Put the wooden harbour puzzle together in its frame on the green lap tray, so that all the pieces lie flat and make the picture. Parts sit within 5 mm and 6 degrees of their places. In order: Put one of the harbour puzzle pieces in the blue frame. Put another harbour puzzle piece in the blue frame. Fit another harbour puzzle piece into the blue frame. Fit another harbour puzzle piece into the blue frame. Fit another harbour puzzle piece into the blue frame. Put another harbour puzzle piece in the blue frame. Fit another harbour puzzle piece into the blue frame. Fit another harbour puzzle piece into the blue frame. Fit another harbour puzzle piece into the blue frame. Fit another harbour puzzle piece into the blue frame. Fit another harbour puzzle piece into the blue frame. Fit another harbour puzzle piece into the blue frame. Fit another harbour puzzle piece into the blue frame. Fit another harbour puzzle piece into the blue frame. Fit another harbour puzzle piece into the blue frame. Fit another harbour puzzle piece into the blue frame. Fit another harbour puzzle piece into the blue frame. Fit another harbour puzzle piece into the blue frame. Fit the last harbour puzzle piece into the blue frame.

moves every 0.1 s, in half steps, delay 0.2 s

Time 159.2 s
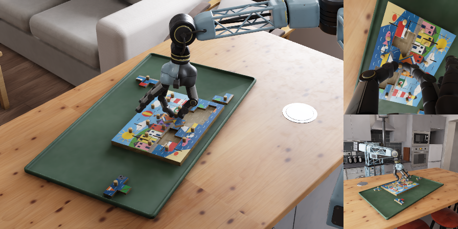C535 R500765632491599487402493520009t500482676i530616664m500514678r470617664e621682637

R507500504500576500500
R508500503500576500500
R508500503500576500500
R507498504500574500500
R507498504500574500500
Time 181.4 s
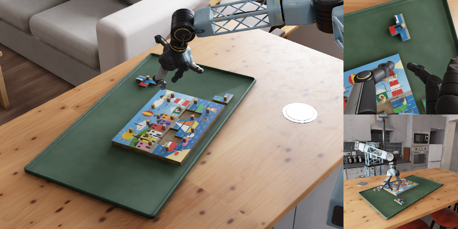C535 R492770687482593533580494560032t500471676i530623658m500526678r470624658e616680637

R438502553517552503500e382520462
R457500539512536503500e409520469
R473500524509524501500
R487500513507514500500
R494502506
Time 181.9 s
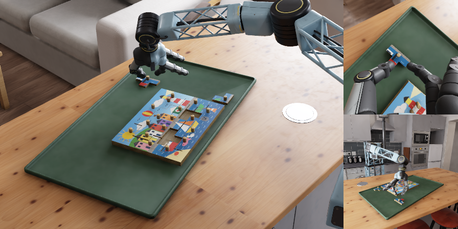C535 R476770702497588548598494517032t500471676i530623658m500526678r470624658e585685629

hold
R500500500
hold
hold
hold
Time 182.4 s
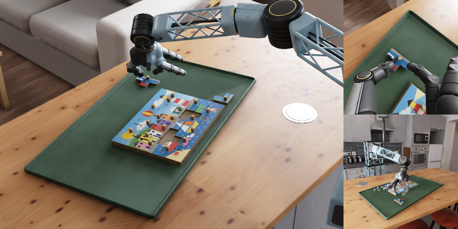C535 R474770703499586550599494513032t500471676i530623658m500526678r470624658e580686626

hold
R498508511t500503500m500497500
R496516521t500505500m500495500
R496526526t500505500
R495528523t500505500m500495500
R498524515t500505500m500495500
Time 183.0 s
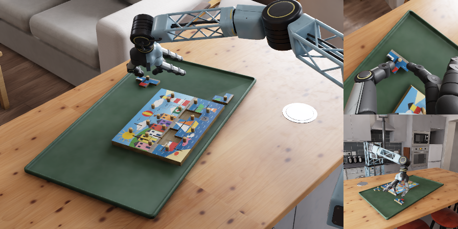C535 R474772705499586550599493513028t500473676i530623658m500524678r470624658e578688626

R499518509t500505500m500495500
Rt500505500m500495500
Rt500505500m500495500
R500502500t500505500m500495500
Rt500505500m500495500
